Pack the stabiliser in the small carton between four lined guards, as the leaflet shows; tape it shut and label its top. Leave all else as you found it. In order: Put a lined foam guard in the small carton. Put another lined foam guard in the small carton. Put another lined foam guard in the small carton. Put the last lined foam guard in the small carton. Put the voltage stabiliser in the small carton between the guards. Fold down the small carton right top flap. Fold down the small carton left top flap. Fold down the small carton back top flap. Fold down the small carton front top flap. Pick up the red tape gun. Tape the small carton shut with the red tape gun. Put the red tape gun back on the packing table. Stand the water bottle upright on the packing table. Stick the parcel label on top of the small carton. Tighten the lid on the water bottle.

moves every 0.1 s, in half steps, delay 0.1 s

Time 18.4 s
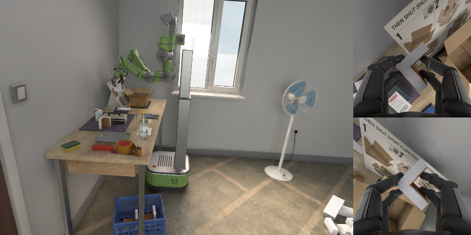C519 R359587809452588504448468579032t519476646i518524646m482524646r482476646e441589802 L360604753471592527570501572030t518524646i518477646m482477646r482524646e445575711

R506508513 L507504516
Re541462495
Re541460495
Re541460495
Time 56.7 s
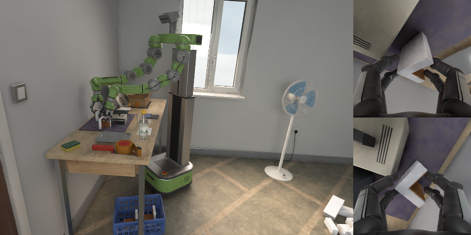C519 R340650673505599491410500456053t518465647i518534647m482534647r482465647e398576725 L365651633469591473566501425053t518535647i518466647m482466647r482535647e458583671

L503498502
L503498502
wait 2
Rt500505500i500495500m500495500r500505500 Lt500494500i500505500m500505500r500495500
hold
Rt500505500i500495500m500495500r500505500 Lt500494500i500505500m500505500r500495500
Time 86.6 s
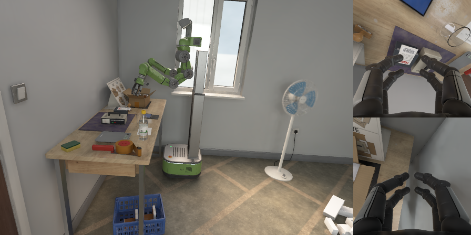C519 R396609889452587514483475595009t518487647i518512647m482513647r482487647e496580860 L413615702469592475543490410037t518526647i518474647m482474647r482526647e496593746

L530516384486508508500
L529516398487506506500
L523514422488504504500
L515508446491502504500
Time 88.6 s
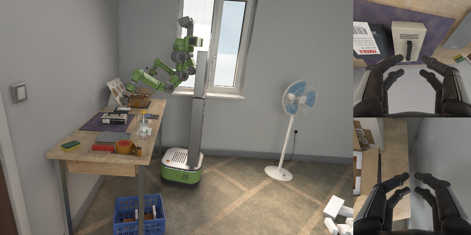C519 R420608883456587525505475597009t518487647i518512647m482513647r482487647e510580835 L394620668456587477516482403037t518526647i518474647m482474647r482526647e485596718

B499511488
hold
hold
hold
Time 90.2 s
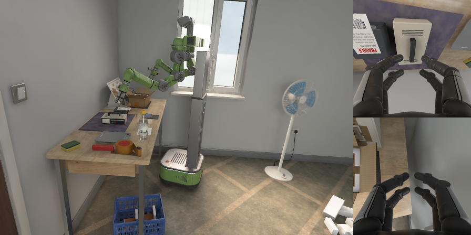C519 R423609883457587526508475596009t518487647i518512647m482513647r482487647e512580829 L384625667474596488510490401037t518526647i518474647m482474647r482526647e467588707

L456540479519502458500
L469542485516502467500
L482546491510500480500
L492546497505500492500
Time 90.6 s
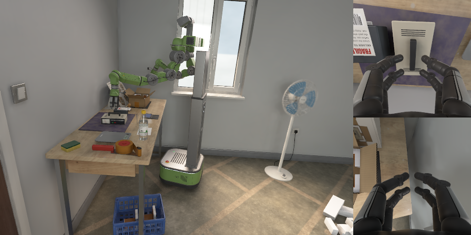C519 R423609883457587526508475596009t518487647i518512647m482513647r482487647e512580829 L377635664499600500508500400037t518526647i518474647m482474647r482526647e448576698

L500544500
L503540502
L503530502
L502516501
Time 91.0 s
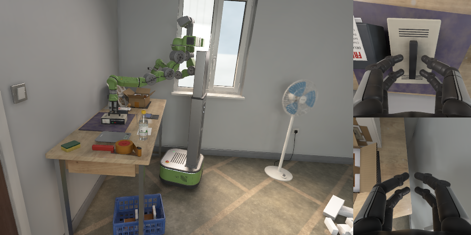C519 R423609883457587526508475596009t518487647i518512647m482513647r482487647e512580829 L377644664500600501508501400037t518526647i518474647m482474647r482526647e446577697

L502506501
hold
hold
hold
hold
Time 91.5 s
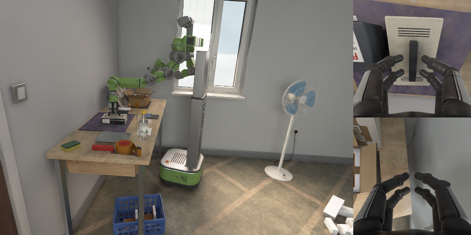C519 R423609883457587526508475596009t518487647i518512647m482513647r482487647e512580829 L377645664500600500508500400037t518526647i518474647m482474647r482526647e447577697

hold
L503496502
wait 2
L503498502
hold
Lt500495500i500505500m500506500r500494500
hold
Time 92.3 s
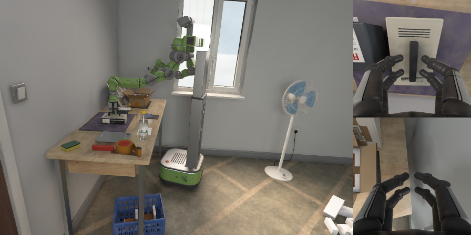C519 R423609883457587526508475596009t518487647i518512647m482513647r482487647e512580829 L377645664500600500508500400037t518526647i518474647m482474647r482525647e447578697

Lt500495500i500505500m500506500r500494500
Lt500495500i500505500m500506500r500494500
Lt500495500i500505500m500506500r500494500
Lt500495500i500505500m500506500r500494500
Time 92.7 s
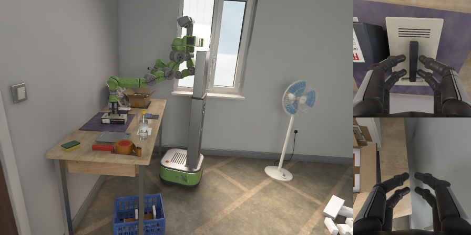C519 R423609883457587526508475596009t518487647i518512647m482513647r482487647e512580829 L377645664500600500508500400023t518519647i518480647m482482647r482519647e447578697

Lt501500500i500505500m500506500r500499499
Lt500501500i500505500m500506500
Li500505500m500501499
Li500505500
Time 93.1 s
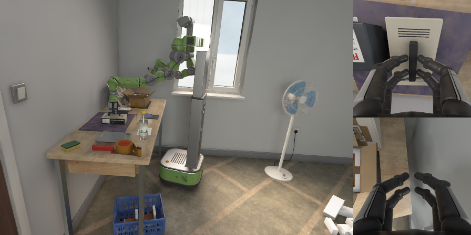C519 R423609883457587526508475596009t518487647i518512647m482513647r482487647e512580829 L377645664500600500508500400018t519519647i518485647m482486648r482518647e447578697

Li500506500
Lt500494498i500508497m500510497r500491497
Lt500484494i500520490m500523490r500478491
Lt500476489i500531481m500533482r500466483
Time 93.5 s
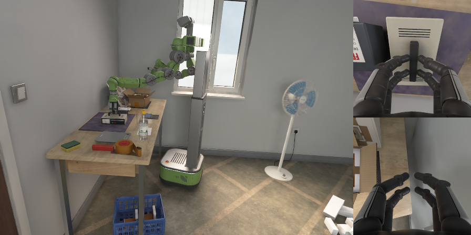C519 R423609883457587526508475596009t518487647i518512647m482513647r482487647e512580829 L377645664500600500508500400014t518518647i518488647m482488646r482518647e447578697

R497500498 L502488501t500475488i500533479m500534480r500464481
R488500493500496500500 L502470501r500465481
R478498486501494503500 L502454501
R470500481501492503500e482506503 L504452500t500486493i500526484m500526484r500475485
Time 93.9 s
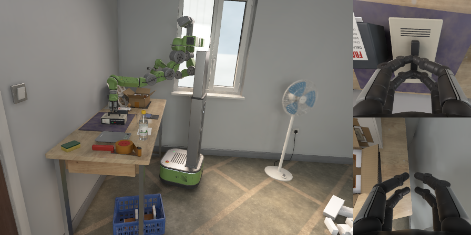C519 R421609882457586526506475596009t518487647i518512647m482513647r482487647e511580829 L377641664500600500508500400000t518507642i518497643m482498643r482507643e447577697

R461500475501490503500e474508507 L504440500r500474485
R464498478501492503500e477504507 L502440501t500504505i500498504m500498504r500502504
R481498488e488500504 L502462501t500504504i500499503
Re496500502 Lt500501502r500500502
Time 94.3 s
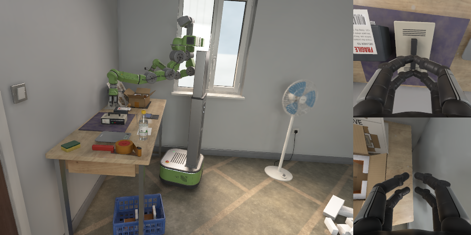C519 R413609877454586524501474597009t518487647i518512647m482513647r482487647e507581830 L377630664499600500508500400000t518509645i518496646m482496645r482509646e447573697

Lt500496500r500495500
Lt500499500i500495500m500496500r500500499
L502502501t500506500i500490500m500490500r500506500
R502500501 L502510501t500512500i500485500m500485500r500512500
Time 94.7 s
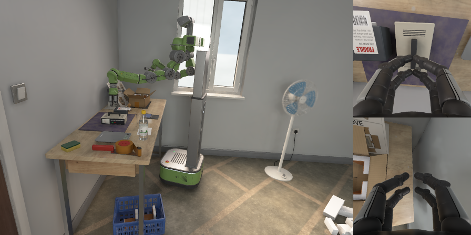C519 R413609877454586524501474597009t518487647i518512647m482513647r482487647e507581830 L377630664500600500508500400003t518510646i518491647m482492647r482510646e447572697

L503516499t500516500i500483500m500482500r500516500
L501518498i500487500m500487500
L501516498
L503516499
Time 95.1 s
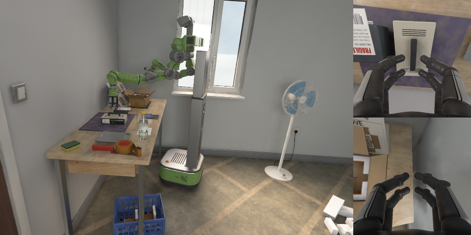C519 R413609877454586524501474597009t518487647i518512647m482513647r482487647e507581830 L377634663500600500508500400034t518526646i518475647m482475647r482525646e447573697

L503516499
L501516498
L503518499
L503518499
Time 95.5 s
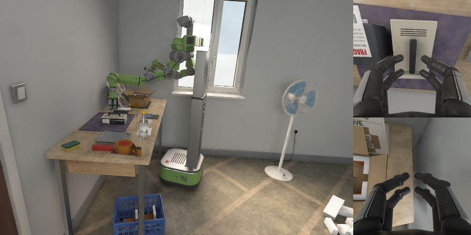C519 R413609877454585524502474597009t518487647i518512647m482513647r482487647e507581830 L377637663500600500508500400036t518526646i518474647m482474647r482526646e446574697

L503522499
L502524501
L502526501
L502524501
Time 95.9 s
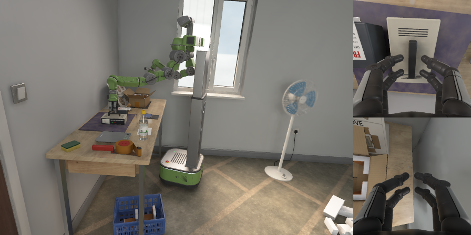C519 R413609877454585524502474597009t518487647i518512647m482513647r482487647e507581830 L377643663500600500508500400036t518526646i518474647m482474647r482526646e446576696

L503518502
hold
hold
hold
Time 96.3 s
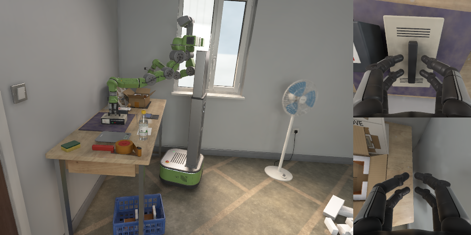C519 R413609877454585524502474597009t518487647i518512647m482513647r482487647e507581830 L377646663500600500508500400036t518526646i518474647m482474647r482526646e446577696

Lt500499500i500501500m500502500r500499500
Lt500495500i500505500m500506500r500495500
hold
Lt500495500i500505500m500506500r500495500
Lt500495500i500505500m500506500r500495500
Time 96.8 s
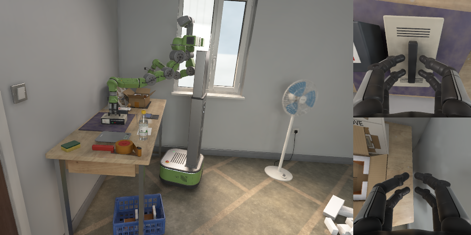C519 R413609877454586524502474597009t518487647i518512647m482513647r482487647e507581830 L377646663500600500508500400028t518522646i518478647m482479647r482522646e446577696

Lt500496500i500505500m500506500r500495500
Lt500495500i500505500m500506500r500495500
Lt500496500i500505500m500506500r500495500
Lt500495500i500505500m500501499r500495500
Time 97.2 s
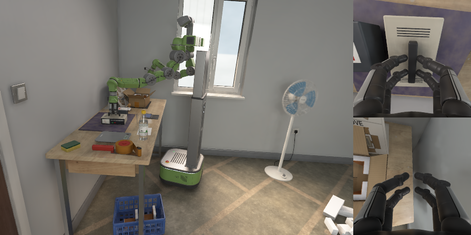C519 R413609877454586524502474597009t518487647i518512647m482513647r482487647e507581830 L377646663500600500508500400017t518516647i518483647m482484647r482516647e446577696

Lt500501500i500505500r500501500
Lt500493497i500510496m500513495r500490496
Lt500484492i500523488m500527488r500477489
Lt500475487i500533480m500536480r500466481
R495498497500498500500 L502484501r500466480
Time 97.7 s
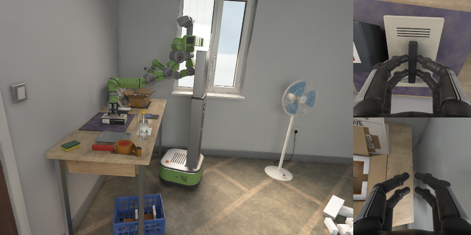C519 R413609877454586524502474597009t518487647i518512647m482513647r482487647e507581830 L377646663500600500508500400012t518515646i518487646m482487646r482515646e446577696

R486498491500496500500 L502466501
R478498486500494500500 L500448500i500532481
R475500484501492503500 L498430499
R478498486501492503500 L501404503
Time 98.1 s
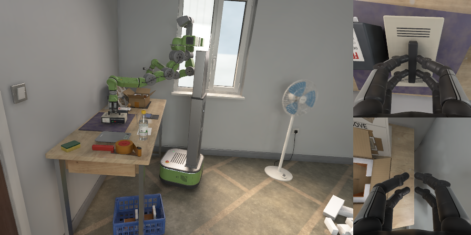C519 R408609874453586523498474596009t518487647i518512647m482513647r482487647e505581830 L377642663501600501508501400012t518515646i518487646m482487646r482514646e447576697

R485500490501494503500 L504390505
R492498495 L504388517499498502500
L507394533500494500500
L512408555500486500500
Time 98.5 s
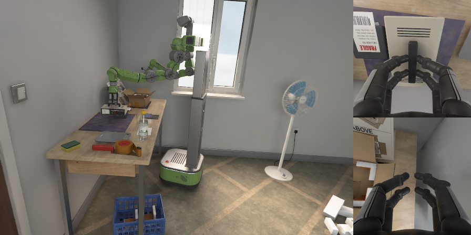C519 R404609872452585521495473596009t518487647i518512647m482513647r482487647e503581830 L377624665500600500509500400012t518515646i518487646m482487646r482514646e447571697

L515424573500480500500
L517440589500476500500
L518444594501476498500
L517450596501476498500
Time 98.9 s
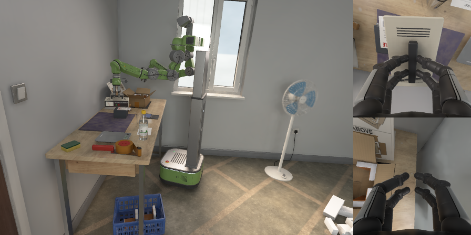C519 R404609872452585521495473596009t518487647i518512647m482513647r482487647e503581830 L380611680499600499523499403012t518515646i518487646m482487646r482514646e451566705

L517454596503474499500
L516460598502474501500e519484541
L516462598502474501500
L515466599501472498500
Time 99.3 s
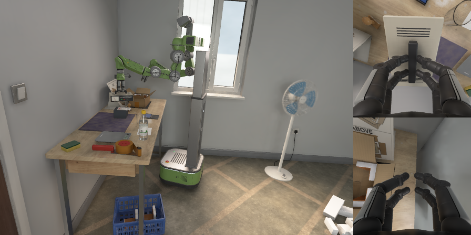C519 R404609872451585521495473596009t518487647i518512647m482513647r482487647e503581830 L383605700499600499540500408012t518515646i518487646m482487646r482514646e457563714

L515466599501472498500
L514470601502472501500
L514472601502474501500
L517472601502474501500
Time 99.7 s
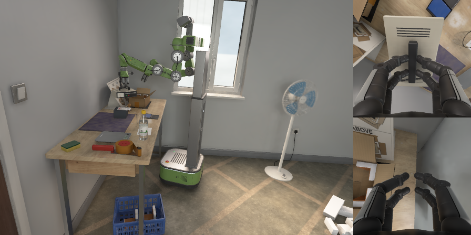C519 R404609872451585521495473596009t518487647i518512647m482513647r482487647e503581830 L385601720500600499558500418012t518514646i518487646m482487646r482514646e461559722

L520474600502474501500
L521476601502472501500
L521476601501472498500
L522478599501474498500
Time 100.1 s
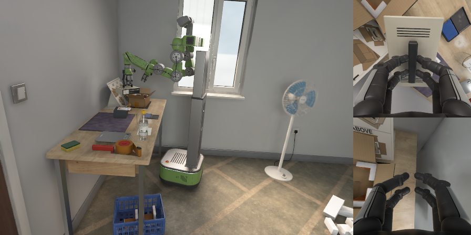C519 R404609872451585521495473596009t518487647i518512647m482513647r482487647e503581830 L389598743500600499574500433012t518514646i518487646m482487646r482514646e463557731

L524480598502474501500
L526482597502474501500
L529482596502474501500
L529484596502474501500
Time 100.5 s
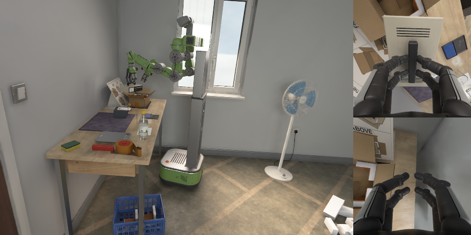C519 R404609872451585521495473596009t518487647i518512647m482513647r482487647e503581830 L394597764500600499586500448012t518514646i518487646m482487646r482514646e464556738

L527488595502472501500
L525492596503472499500
L525494596503474499500
L525498596502476501500
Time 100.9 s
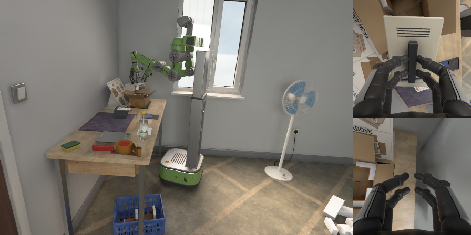C519 R404609873451585521495473596009t518487647i518512647m482513647r482487647e503581830 L398597782500600500593500464012t518515646i518487646m482487646r482514646e464554744

L524502593502476501500
L522506592502474501500
L522508589502476501500
L517506577502480501500
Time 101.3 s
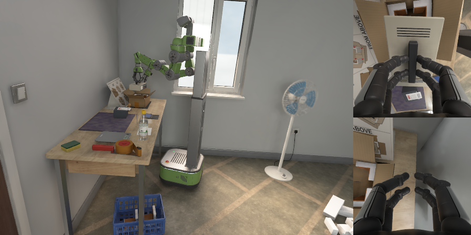C519 R404609873451585521495473596009t518487647i518512647m482513647r482487647e503581830 L402601802500600499598500482012t518514646i518487646m482487646r482514646e463551754

L513502558502484501500
L509496531502490501500m500535480
L506490509
hold
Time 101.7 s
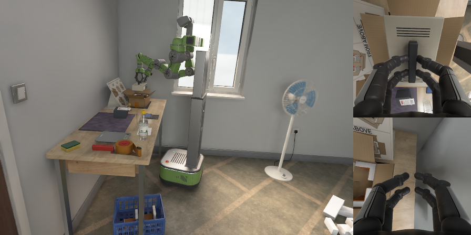C519 R404609873451585521495473596009t518487647i518512647m482513647r482487647e503581830 L405603813500600499600499492012t518514646i518487646m482487647r482514646e462550762

hold
L502488497502500501500
L502488497
hold
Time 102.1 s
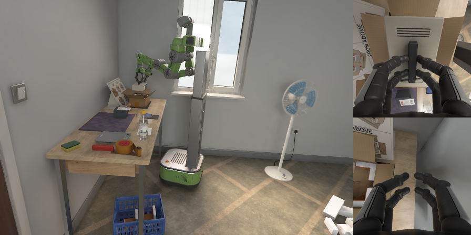C519 R404609873451585521495473596009t518487647i518512647m482513647r482487647e503581830 L404603813500600500600500492012t518514646i518487646m482487647r482514646e462550761

hold
R505496496
hold
hold
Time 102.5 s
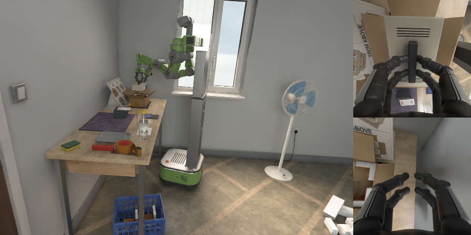C519 R405609873451585521495473596009t518487647i518512647m482513647r482487647e503581830 L404603813500600500600500492012t518514646i518487646m482487647r482514646e462550761

hold
Re496498502 L504506498e496518502
L503526499
L504540498502500501500
L501534498
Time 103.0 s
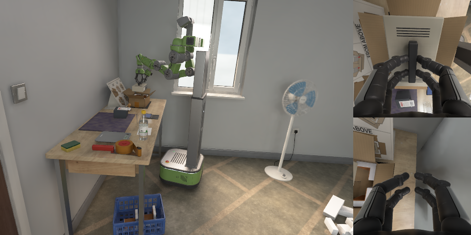C519 R405609873451585521495473596009t518487647i518512647m482513647r482487647e503581830 L405607813500600500600500492012t518514646i518487646m482487647r482514646e462554761

L504530498
L505524496
L505518496
L502514497501498503500
